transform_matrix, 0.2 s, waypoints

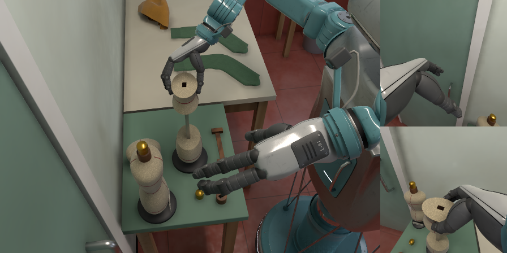R 499 -169 327, 8 57 -82, 99 -14 0, 53, tips 14 12 124, 23 81 125, 6 79 125. L 463 202 558, 59 -46 -67, -74 -64 -21, 96, tips 15 12 123, 21 -106 124, 4 -106 125. Base. Camera 535 466 967, -4 -62 -78, -99 12 -4
right matrix: 0.112 0.990 0.081 0.499 0.807 -0.139 0.574 -0.169 0.579 0.001 -0.815 0.327; gripper: 0.053; thumb: 0.014 0.012 0.124; index: 0.023 0.081 0.125; middle: 0.006 0.079 0.125
left matrix: 0.332 -0.736 0.590 0.463 -0.615 -0.643 -0.456 0.202 0.715 -0.211 -0.666 0.558; gripper: 0.096; thumb: 0.015 0.012 0.123; index: 0.021 -0.106 0.124; middle: 0.004 -0.106 0.125
base: 0.000 0.000 0.000

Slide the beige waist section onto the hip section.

right matrix: 0.113 0.990 0.081 0.498 0.807 -0.139 0.574 -0.169 0.579 0.001 -0.815 0.314; gripper: 0.038; thumb: 0.016 0.039 0.119; index: 0.022 0.067 0.124; middle: 0.006 0.064 0.121
